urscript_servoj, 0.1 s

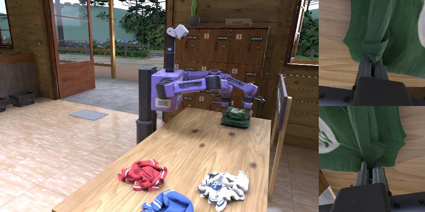R joints 105 11 70 95 -60 -61 106, 458 105 891, 7 35 -94, -18 -92 -35, 10. L joints 97 10 74 59 -51 -106 -109, 611 76 891, 3 17 -99, 19 97 17, 9. Torso joints 698. Base. Camera 351 -1549 1414, -22 93 -29, 97 24 2
servoj([1.8314, 0.2003, 1.2272, 1.6531, -1.0414, -1.0608, 1.8528]) # right
rq_move(228) # right
servoj([1.6907, 0.1666, 1.2989, 1.0314, -0.8959, -1.8416, -1.9094]) # left
rq_move(230) # left
set_torso([0.698])
set_base([0.000, 0.000, 0.0000])

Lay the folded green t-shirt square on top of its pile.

servoj([1.8314, 0.1946, 1.2157, 1.6508, -1.0435, -1.0635, 1.8554]) # right
rq_move(239) # right
servoj([1.6819, 0.1599, 1.2975, 1.0236, -0.9040, -1.8310, -1.9149]) # left
rq_move(242) # left
